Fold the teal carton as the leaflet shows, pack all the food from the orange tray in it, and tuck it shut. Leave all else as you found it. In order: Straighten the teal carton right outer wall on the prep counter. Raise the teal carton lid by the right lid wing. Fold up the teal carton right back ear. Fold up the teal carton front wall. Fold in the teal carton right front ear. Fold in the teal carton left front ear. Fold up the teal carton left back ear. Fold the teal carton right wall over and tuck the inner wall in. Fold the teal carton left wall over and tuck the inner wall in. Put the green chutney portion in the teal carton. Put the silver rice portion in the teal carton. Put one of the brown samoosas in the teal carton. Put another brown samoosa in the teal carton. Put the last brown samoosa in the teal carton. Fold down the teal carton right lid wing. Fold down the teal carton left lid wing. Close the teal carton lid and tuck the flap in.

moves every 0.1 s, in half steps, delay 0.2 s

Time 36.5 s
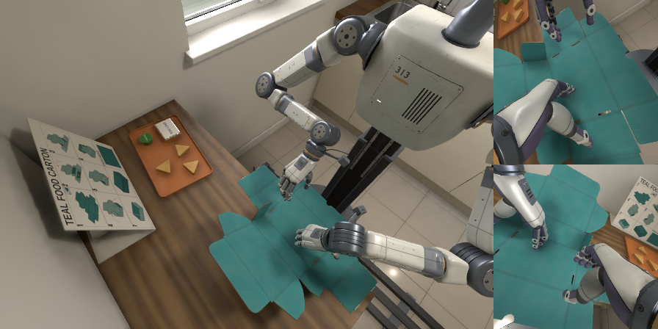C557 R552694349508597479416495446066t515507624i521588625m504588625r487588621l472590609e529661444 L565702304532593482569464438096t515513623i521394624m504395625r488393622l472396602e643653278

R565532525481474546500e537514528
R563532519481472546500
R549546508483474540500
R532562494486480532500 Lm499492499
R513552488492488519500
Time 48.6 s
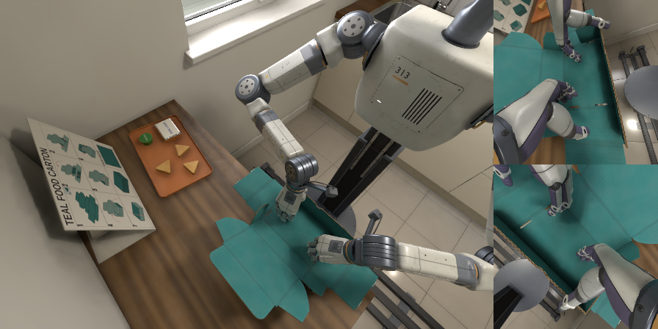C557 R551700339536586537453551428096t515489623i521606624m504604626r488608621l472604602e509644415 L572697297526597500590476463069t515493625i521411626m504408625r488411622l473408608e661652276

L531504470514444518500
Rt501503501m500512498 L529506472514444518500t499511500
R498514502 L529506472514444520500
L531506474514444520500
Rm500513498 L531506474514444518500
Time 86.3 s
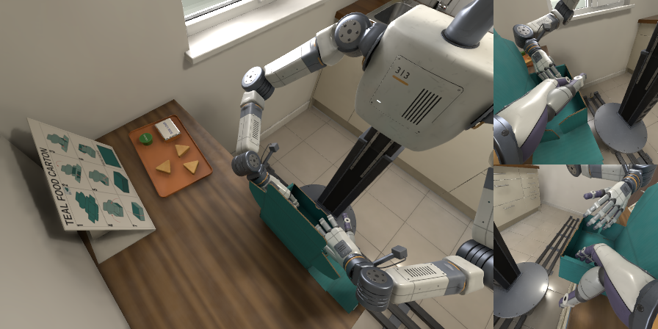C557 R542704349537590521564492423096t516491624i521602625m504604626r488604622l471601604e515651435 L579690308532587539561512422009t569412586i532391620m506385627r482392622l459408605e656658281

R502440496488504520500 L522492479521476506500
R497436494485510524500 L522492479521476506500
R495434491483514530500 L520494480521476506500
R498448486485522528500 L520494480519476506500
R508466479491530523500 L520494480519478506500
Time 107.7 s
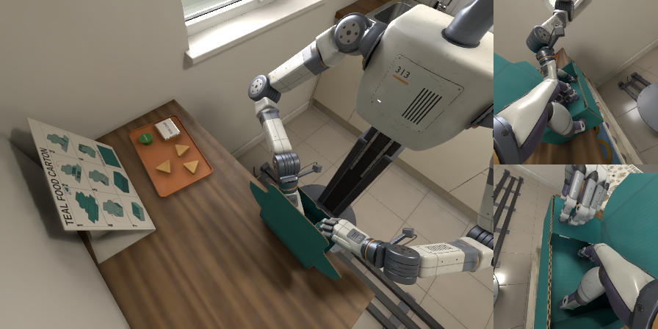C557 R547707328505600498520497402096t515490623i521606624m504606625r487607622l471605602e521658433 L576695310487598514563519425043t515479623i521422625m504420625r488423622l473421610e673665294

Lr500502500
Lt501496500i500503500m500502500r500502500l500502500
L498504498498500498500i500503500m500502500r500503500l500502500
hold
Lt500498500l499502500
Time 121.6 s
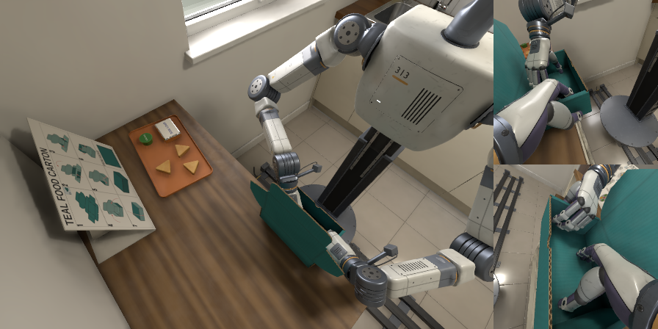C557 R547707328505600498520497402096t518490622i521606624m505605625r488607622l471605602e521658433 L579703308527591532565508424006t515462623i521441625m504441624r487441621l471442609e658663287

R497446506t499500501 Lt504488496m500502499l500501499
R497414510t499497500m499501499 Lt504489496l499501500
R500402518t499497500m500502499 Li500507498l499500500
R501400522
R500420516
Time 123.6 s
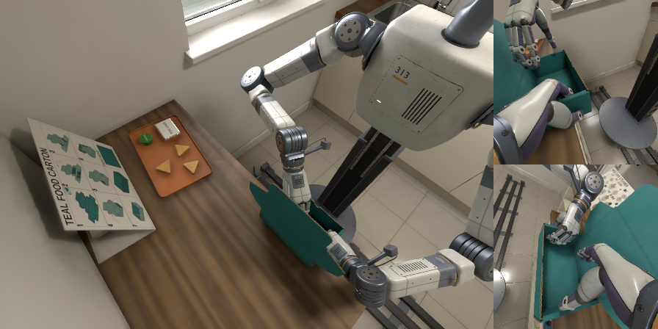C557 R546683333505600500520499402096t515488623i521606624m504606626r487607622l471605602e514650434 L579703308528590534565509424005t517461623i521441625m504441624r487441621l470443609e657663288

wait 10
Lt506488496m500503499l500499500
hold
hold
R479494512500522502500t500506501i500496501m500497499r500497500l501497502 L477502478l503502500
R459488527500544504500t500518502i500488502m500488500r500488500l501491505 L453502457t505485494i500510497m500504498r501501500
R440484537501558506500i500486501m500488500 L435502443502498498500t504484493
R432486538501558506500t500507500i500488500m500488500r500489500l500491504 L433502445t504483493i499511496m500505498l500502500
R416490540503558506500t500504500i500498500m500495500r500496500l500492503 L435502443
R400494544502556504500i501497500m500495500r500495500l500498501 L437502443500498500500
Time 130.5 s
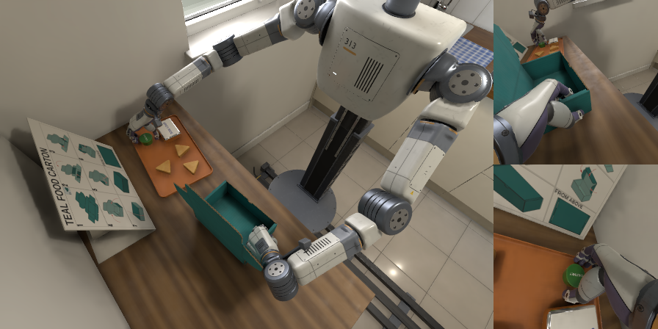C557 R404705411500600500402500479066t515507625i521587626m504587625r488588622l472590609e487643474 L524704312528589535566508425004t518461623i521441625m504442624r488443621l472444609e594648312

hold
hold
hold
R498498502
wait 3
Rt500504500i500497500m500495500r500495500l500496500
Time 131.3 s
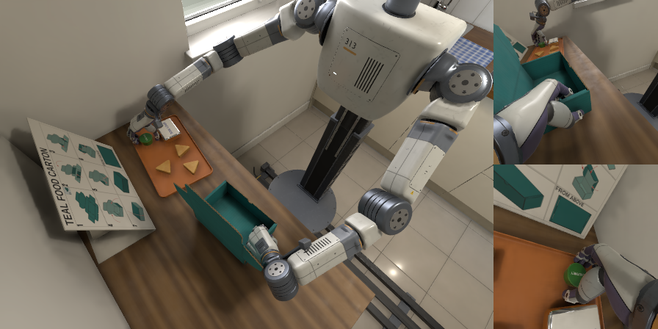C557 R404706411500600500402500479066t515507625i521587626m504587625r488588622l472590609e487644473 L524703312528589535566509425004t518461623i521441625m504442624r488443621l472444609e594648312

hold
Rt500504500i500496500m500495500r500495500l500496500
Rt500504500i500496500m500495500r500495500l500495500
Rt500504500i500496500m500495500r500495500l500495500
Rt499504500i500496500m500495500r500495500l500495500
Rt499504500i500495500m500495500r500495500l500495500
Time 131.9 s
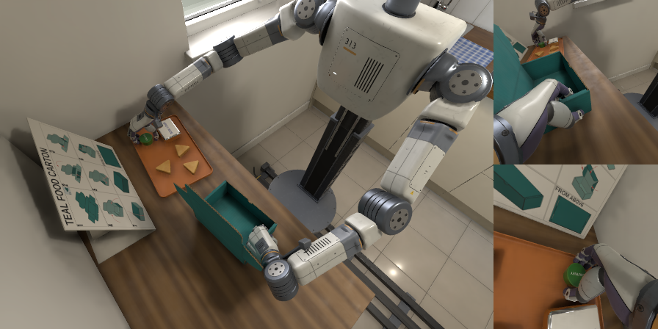C557 R404705411500600500402500479056t516511625i521583626m504581625r488582622l472584609e487644473 L524703312528589535566509425004t518461623i521441625m504442624r488443621l472444609e594648312

Rt500504500i500495500m500495500r500495500l500495500 Lt500484494
Rt500504500i500494500m500495500r500495500l500495500
Rt500499500i500494500m500500499r500495500l500495500
Ri500494500r500495500l500495500
Rt500506499i500498499m500498499r500496500
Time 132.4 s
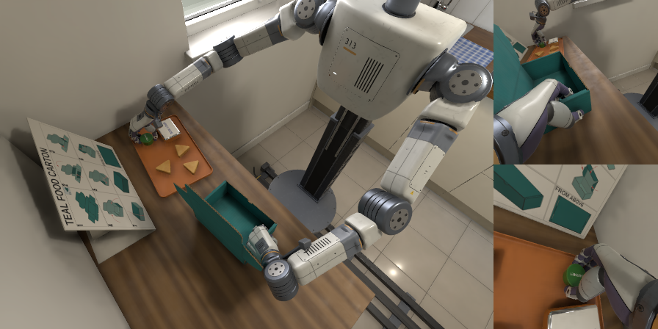C557 R404705411500600500402500479045t515515625i521575626m504575626r488574622l472575609e487644473 L524703312528589535566509425004t518461624i521441625m504442624r488443621l472444609e594648312

Rt501511499i500498499m500496500
hold
Ri500496499
Rt500508499
hold
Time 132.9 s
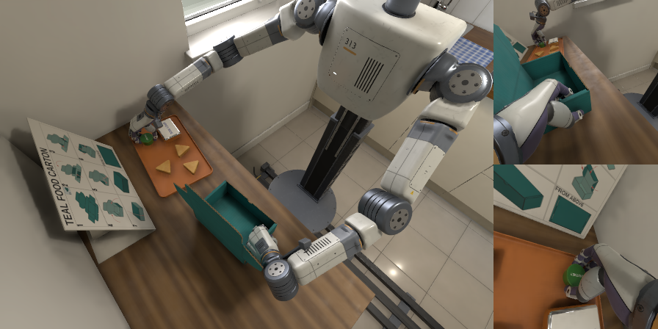C557 R404705411500600500402500479044t515516624i521574625m504575625r488568622l472571609e487644473 L524703312528589535566508425004t518461624i521441625m504442624r488443621l472444609e594648312

hold
R500476500 Lt500492497i500506498m500502499
R502450500 Lt501500500i500501500m500501500
R504416498 Lt500502500i500498500m500498500r500498500l500498500
R513400490500498500500 L500500500t500504500i500496500m500495500r500495500l500495500
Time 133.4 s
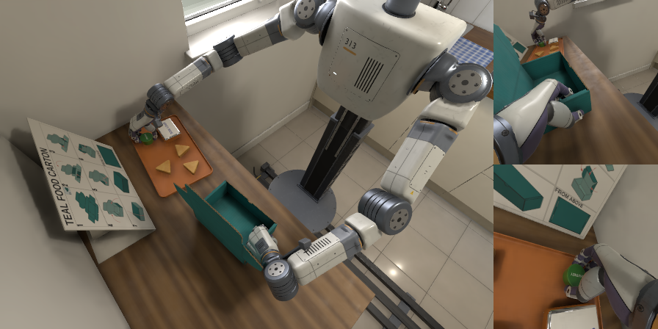C557 R404703411500600500402500479044t515516624i521574625m504575626r488568622l472571609e487644474 L524703312528589535566508425005t518461624i521441625m504442624r488443621l472444609e594648312

R541404473500490500500 Lt499512500i500489500m500490500r500488500l500487500
R577430455500482500500e497478529 L500496500t498525500i500478500m500483501r500482500l500477501
R605462437500474498500 L500484500499500506500t498533501i500470500m500471501r500469500l499473500
R619482430500472498500 L500470500495502513500t499535500i500470500m500466501r500468502l499469495
R624496427500472498500 L502462502494502517500t499525499i500480499m500473500r500476500l500480494
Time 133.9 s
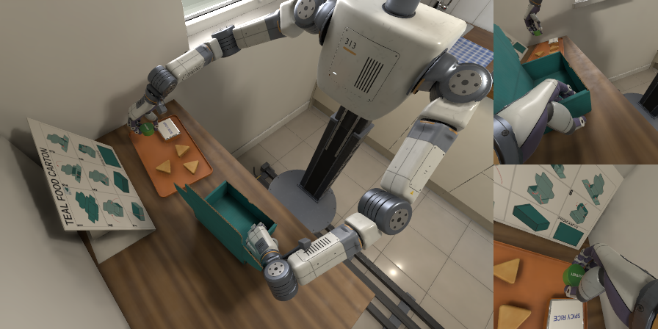C557 R414683405499600500404499472044t515516624i521574625m504575626r488568622l472571609e485638480 L524703312528589535566509425041t516480624i521423626m504427625r488427622l472425610e594648312

R626498427500472500500 L502456502492502519500t499514498i500490498m500485499r500488499l501487494
R624498427500470500500 L502452502490498517500i500496499r500492499l501493496
R622498425500470498500 L500448502486494514500
R622496425500472498500 L502446502483490512500
R620496426500472498500e503526457 L508448499485488510500
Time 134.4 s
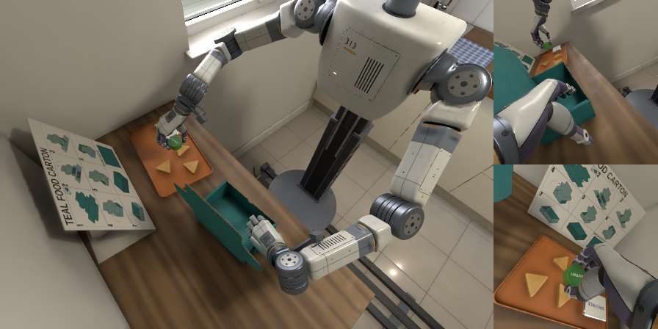C557 R444681387499600500414499449044t515516624i521574625m504575626r488568622l472571609e487641480 L524693312515595528564513425096t515512623i521396625m504394625r488394622l473398604e602651310

R618498422500472500500 L527452487487480506500
R609498417500474500500 L547462474490474499500
R600500410500474500500 L564474462494468497500
R591502403500476498500i500496500m501495499 L571482455496466496500
R581504398500476498500 L575488453498466496500
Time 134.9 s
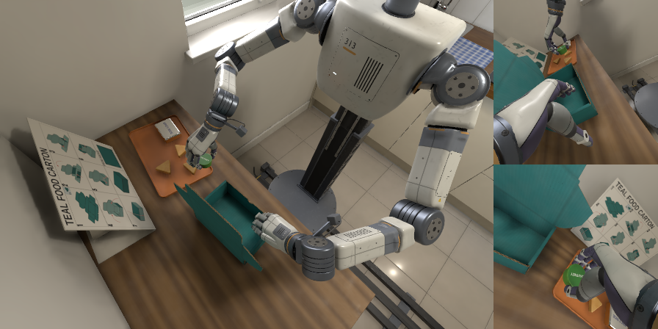C557 R472680367500600500428500431044t515516624i521574625m504575626r488568622l472571609e489649468 L530681308507598518575507434096t515512623i521395624m504394625r488393622l473397603e615652307

R574504395500478500500e514516398 L573488455497466494500
R572506393500478500500e516508397 L573488455497466494500
R570504393500480500500 L570486458497468494500
R570504393500478500500 L556490465497476494500
R572504395498478500500 L538492477500484496500
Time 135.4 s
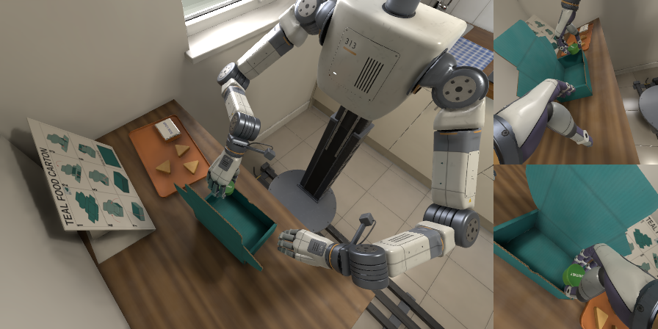C557 R492682341500600500443500418044t515516624i521574626m505575626r488568622l472571609e492654444 L548678297505598517591502459096t515512623i521395624m504394625r488393622l473397603e637651305

R572506395498478500500 L519498488500492498500
R565506402498480500500
R543502435
R517500474 L498500502
R500500500500500500500
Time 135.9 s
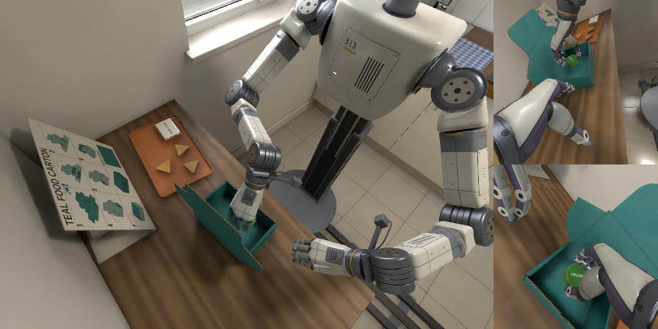C557 R507683318500600500457500410044t515516624i521574626m505575626r488568622l472571609e500654420 L555677293505598517595500469096t515512623i521395624m504394625r488393622l473397603e647649305

hold
hold
R500500500
L502500498
R502500500 L504500500
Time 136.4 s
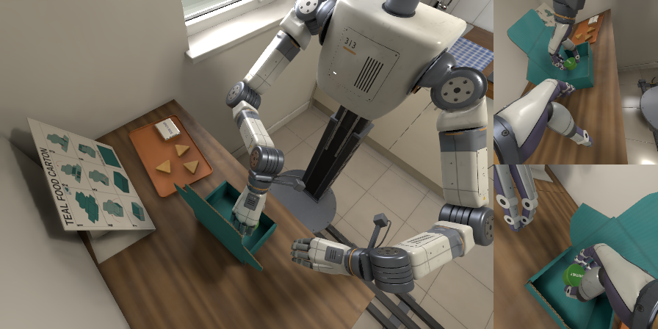C557 R509683315500600500459500409044t515516624i521574626m505575626r488568622l472571609e502653416 L554677293506598516595500469096t515512623i521395624m504394625r488393622l473397603e646649305

R502500500
hold
hold
hold
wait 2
L500500500
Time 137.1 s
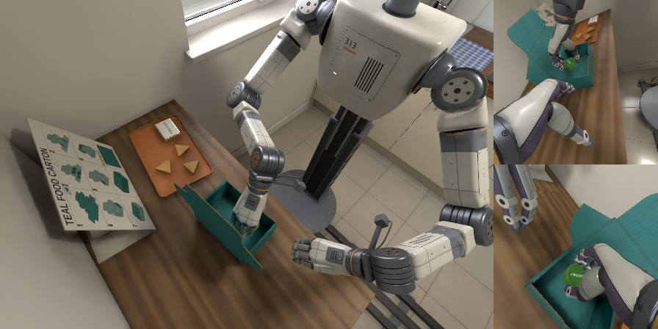C557 R510683314500600500459500409044t515516624i521574626m505575626r488568622l472571609e502653416 L555677293506598516595500469096t515512623i521395624m504394625r488393622l473397603e647649305

hold
R500506500500498500500
R500540498500490500500
R500578498500482500500e502512518
R500598498500484500500e506518517
R498590498
R500570500
R500546500
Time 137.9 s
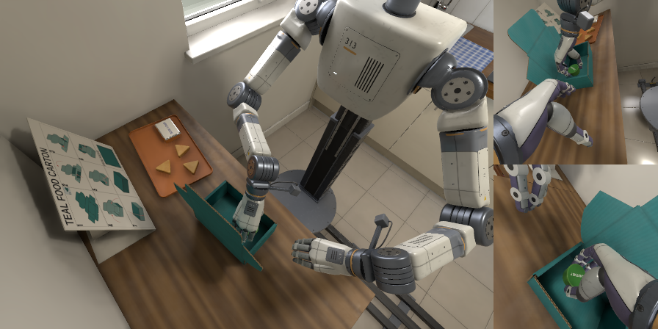C557 R510695314500600500467500406044t515516624i521574626m505575626r488568622l472571609e503655419 L555677293506598516595500469096t515512623i521395624m504394625r488393622l473397603e647649305

R502522500
R500508500t501508499
hold
hold
hold
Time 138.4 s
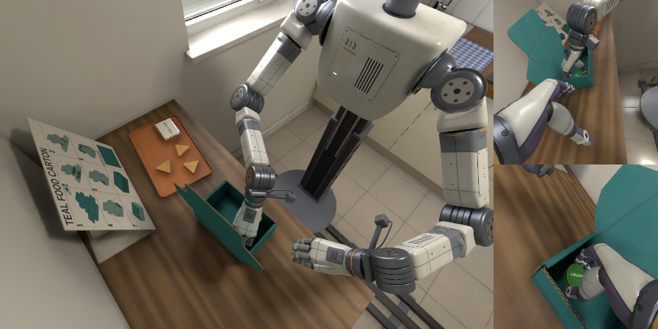C557 R509706314500600500468500405044t515516624i521574626m505575626r488568622l472571609e505658420 L555677293506598516595500469096t515512623i521395624m504394625r488393622l473397603e647649305

hold
hold
hold
Rt500507500m500496499
R498498500t500503500i500498500m500498500
Rt500499500i500501500m500501500
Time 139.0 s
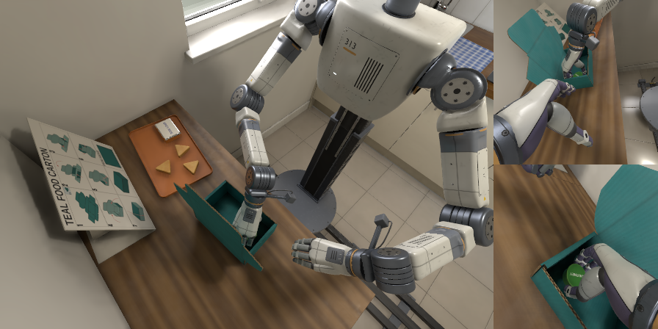C557 R509706314500600500468500405043t516516624i521574626m505574626r488568622l472571609e505658420 L555677293506598516595500469096t515512623i521395624m504394625r488393622l473397603e647649305

Rt500498500i500503500m500503500r500503500l500503500
Rt500496500i500505500m500505500r500505500l500505500
Rt500488500i500513500m500513500r500517500l500517500
Rt500479500i500523500m500522500r500527500l499524497
Rt499483499m500519499r500523500l500520496
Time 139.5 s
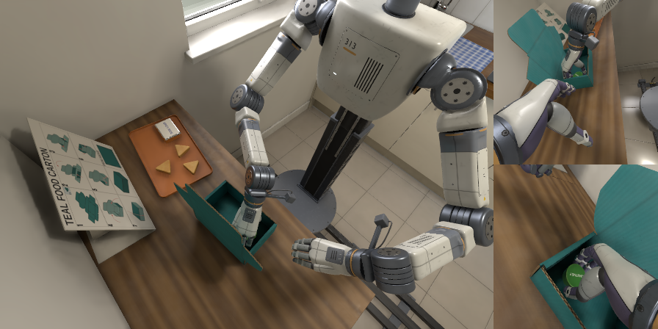C557 R509705314500600500468500405049t516513625i521577626m504578626r488571622l472573609e505658420 L555677293506598516595500469096t515512623i521395624m504394625r488393622l473397603e647649305

Rr500515499l501510496
Rl501505498
hold
hold
R500498502
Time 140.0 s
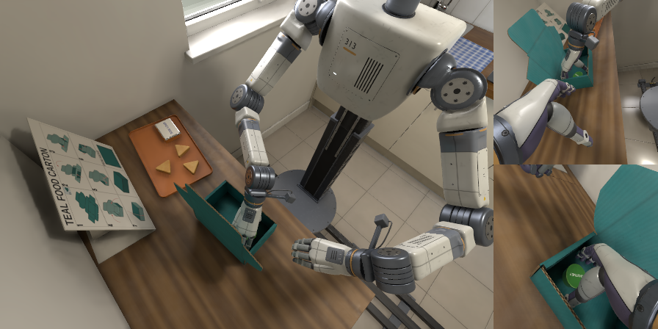C557 R509705314500600500468500405092t515493624i521600626m504600625r488600622l473597606e505658420 L555677293506598516595500469096t515512623i521395624m504394625r488393622l473397603e647649305

R500476502
R500448502
R499416508
R497398523
R473402547500504500500
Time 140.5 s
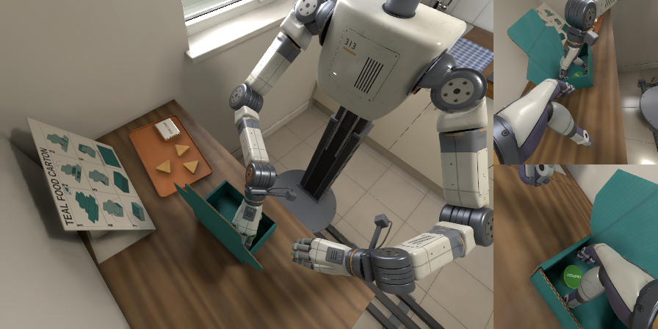C557 R509701314500600500468500405092t515493624i521600626m504600625r488601622l472600604e504657420 L555677293506598517595500469096t515512623i521395624m504394625r488393622l473397603e647649305

R448426575500508498500e450480558
R421462598502514500500e448486589
R408484607502516500500e454488604
R402498610502516500500
R402498610500516500500
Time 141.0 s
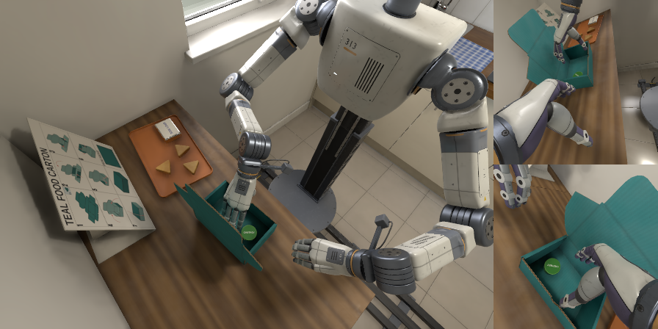C557 R501681328500600499463499407092t515493624i521600626m504600625r488601622l472600604e494653430 L555677293505598517595500469096t515512623i521395624m504394625r488393622l473397603e647649305

R404498610500518500500
R404498610500518500500
R404500612502518500500
R405500614502518498500
R405502614502520500500e492450606
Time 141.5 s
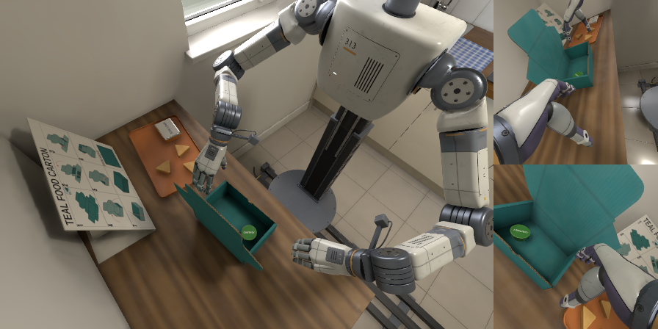C557 R477680355499600499450499414092t515493624i521600626m504600625r488601622l472600604e487649458 L555677293505598517595500469096t515512623i521395624m504394625r488393622l473397603e647649305

R409502613500520500500
R409504615500520500500
R411504615500520500500
R409504615500522500500
R409504615500522500500
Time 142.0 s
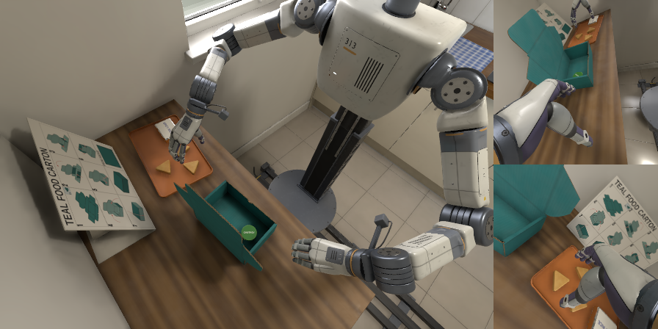C557 R456681380500600500438500422092t515493624i521600626m504600625r488601622l472600604e486637484 L555677293506598517595500469096t515512623i521395624m504394625r488393622l473397603e647649305

R411506615500522500500
R411506615500520500500
R421520600500518500500
R433542582502514500500
R461544549502510500500
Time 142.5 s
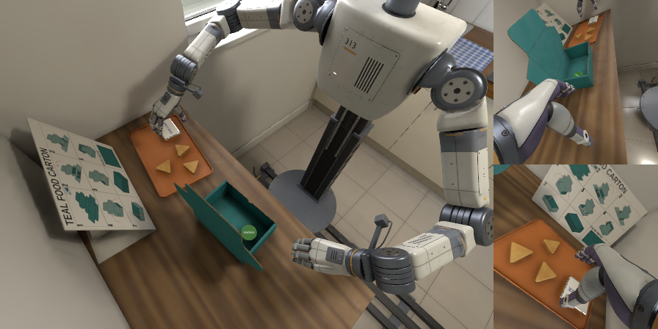C557 R432682412500600499423500436092t515493624i521600626m504600625r488601622l472600604e489622501 L555677293506598517595500469096t515512623i521395624m504394625r488393622l473397603e647649305

R482524522
hold
hold
hold
hold
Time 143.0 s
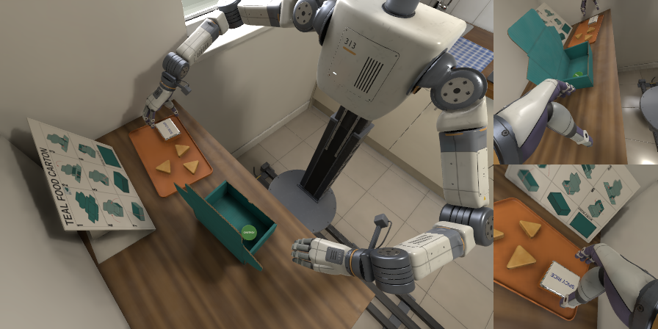C557 R423688424500600500419500442092t515493624i521600626m504600625r488601622l472600604e490621503 L555677293506598517595500469096t515512623i521395624m504394625r488393622l473397603e647649305

hold
R504538504
R509574507498500502500
R509586507
R502564502
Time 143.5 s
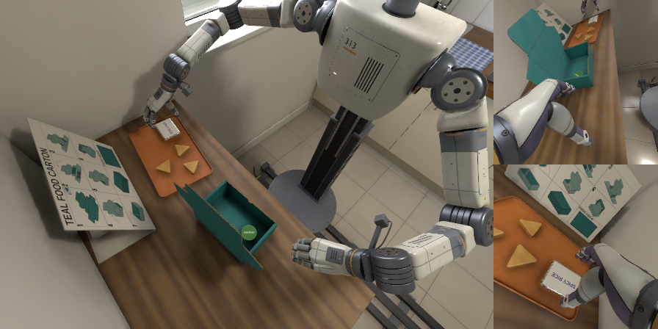C557 R423690424500600500419500442092t515493624i521600626m504600625r488601622l472600604e491621503 L555677293506598516595500469096t515512623i521395624m504394625r488393622l473397603e647649305

R500536500
hold
hold
hold
Rt500507500i500496499m500494500r500495500l500499501
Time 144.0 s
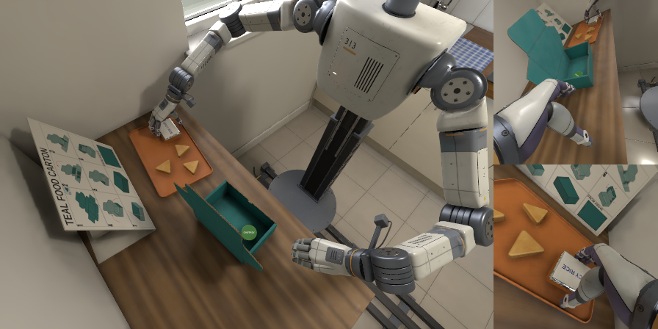C557 R424704425499600499419499442092t515493624i521600626m504600625r488601622l472600604e492628501 L555677293506598516595500469096t515512623i521395624m504394625r488393622l473397603e647649305

hold
Rt500506500i500497499m500494500r500495500l500498501
Rt500506500i500494500m500494500r500495500l500496502
R500500500t500507500i500493500r500495500l500495502
Rt500507500i500493500m499500500r500495500l500496502
Rt500502500i500498500m499500500r500493500l500495502
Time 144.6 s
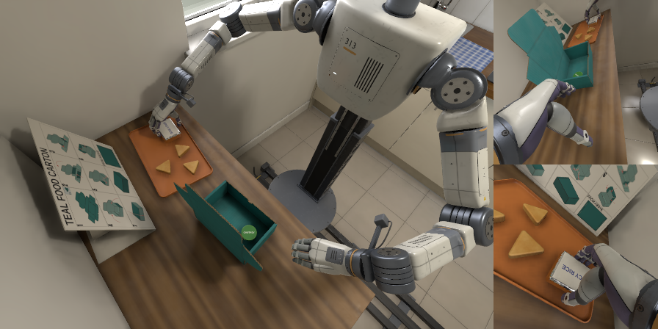C557 R424704425499600499419499442078t515501624i521594625m504594625r488594621l472597606e492628501 L555677293506598516595500469096t515512623i521395624m504394625r488393622l473397603e647649305

Rt500506501i500497501m500498501l500494502
Rt500511501i500495501m500496501r500499500
Rt500514500i500493501m500496500r500499500
hold
hold
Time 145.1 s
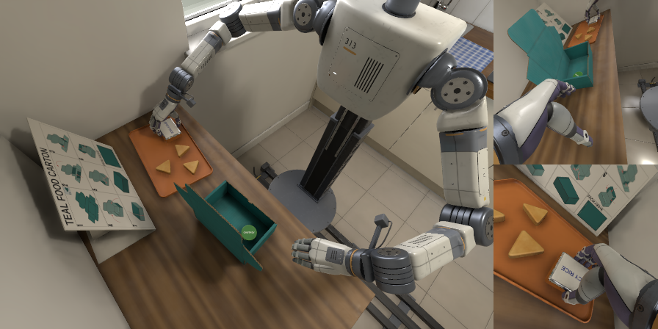C557 R424704425499600499419499442072t515504624i521590625m504591625r488589621l472589609e492628501 L555677293506598516595500469096t515512623i521395624m504394625r488393622l473397603e647649305

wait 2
R500478500
R500452500
R502418498
R509402489
R528404463500498500500
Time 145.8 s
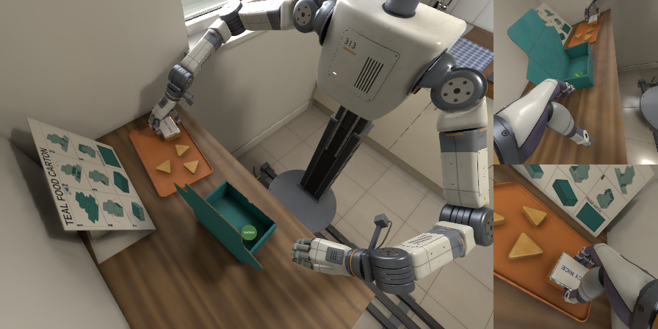C557 R424700425499600499419499442069t515507624i521590626m504590625r487590621l472587610e492626502 L555677293506598517595500469096t515512623i521395624m504394625r488393622l473397603e647649305

R551426434500496500500
R572460407500494498500e486528467
R578484392500494498500
R583496386500492500500
R585500387500494500500
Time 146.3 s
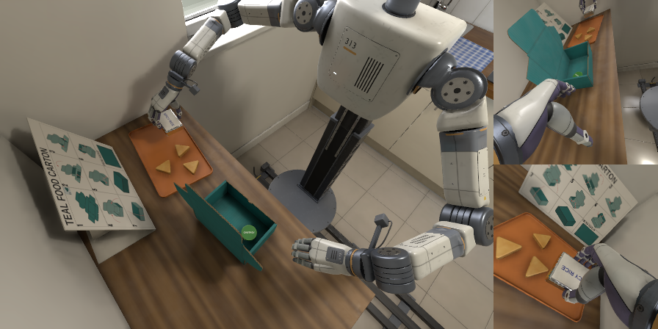C557 R431681416499600499420499440069t515507624i521590626m504590625r487590621l472587610e490621502 L555677293506598516595500469096t515512623i521395624m504394625r488393622l473397603e647649305

R584498390500494500500
R584500390500494500500
R583498388500492500500
R582500390500492500500
R580500390500492500500e502546395
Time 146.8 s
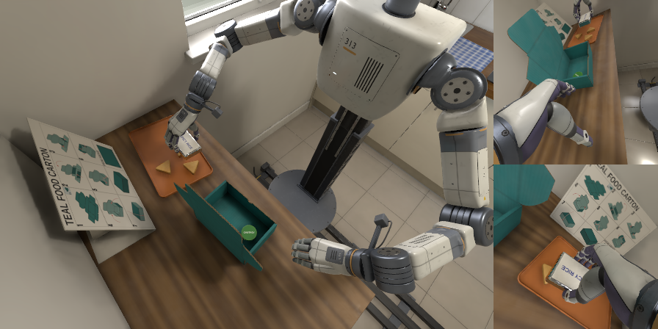C557 R453680386499600499423499436069t515507624i521590626m504590625r487590621l472587610e488639484 L555677293506598516595500469096t515512623i521395624m504394625r488393622l473397603e647649305

R578502392500494500500t499510500e506538393
R576504392500494500500e511532392
R572504395500494500500
R570506397500492500500
R568506395500492500500
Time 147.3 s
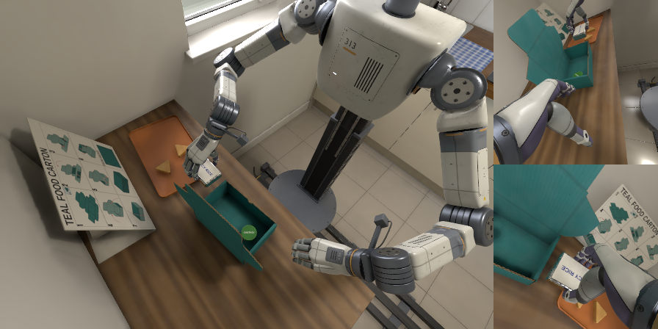C557 R472681358500600500427500431069t515506625i521590626m504590625r487590621l472587610e489650457 L555677293506598516595500469096t515512623i521395624m504394625r488393622l473397603e647649305

R568508395500492500500
R563506402498494500500
R543504437
R519500476
hold
